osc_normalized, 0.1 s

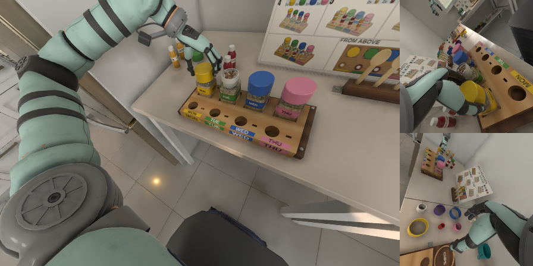R 505 -503 1091, 0 0 -100, 68 74 0, 64, tips 12 1 105, 18 78 105, 4 78 105. L 542 265 910, 1 -1 -100, -19 98 -1, 55, tips 20 -6 104, 17 -73 105, 3 -74 105. Base. Head 33 40. Camera 252 46 1150, 35 42 -84, 51 -84 -20

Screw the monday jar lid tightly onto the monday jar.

[0.000, 0.000, 0.000, 0.000, 0.000, 0.000, -0.59, 0.000, 0.000, 0.000, 0.000, 0.000, 0.000, 0.000, 0.000, 0.000, 0.000, 0.000, 0.000, 0.000, 0.000, 0.000, -0.63, -0.013, 0.001, 0.000, 0.000, 0.000, 0.000, 0.000, 0.000, 0.000, 0.000, 0.000, 0.000, 0.000, 0.000]
